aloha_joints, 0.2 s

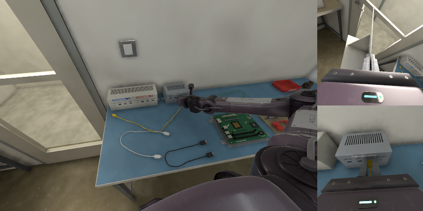R joints 70 78 -101 104 -3 -38 -79, 598 -419 61, 82 -21 -53, -25 -97 0, 13. L joints 88 110 -54 101 -72 14 -67, 438 570 378, 77 -3 -63, 25 -91 34, 3. Torso joints 736. Base. Head -25 46. Camera 127 -33 598, 63 -29 -72, -42 -91 0
[1.529, 1.925, -0.945, 1.767, -1.249, 0.250, -1.162, 0.02, 1.214, 1.363, -1.765, 1.817, -0.046, -0.661, -1.375, 0.12, 0.736, 0.000, 0.000, 0.000, -0.435, 0.802]

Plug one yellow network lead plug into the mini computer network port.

[1.532, 1.928, -0.946, 1.769, -1.247, 0.253, -1.160, 0.00, 1.213, 1.366, -1.766, 1.821, -0.045, -0.660, -1.376, 0.25, 0.736, 0.000, 0.000, 0.000, -0.435, 0.802]
